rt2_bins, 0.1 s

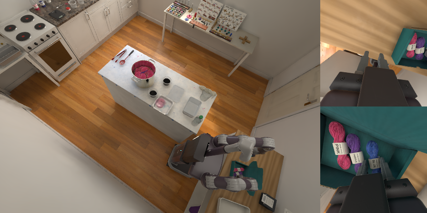R 470 -6 39, 21 9 -97, 60 -80 6, 38. L 431 279 140, 1 0 -100, 9 -100 0, 30. Base. Camera -472 -309 1635, -11 39 -91, 89 44 8

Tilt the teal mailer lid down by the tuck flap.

0 124 128 146 126 133 128 153 131 114 140 130 125 105 190 128 128 128
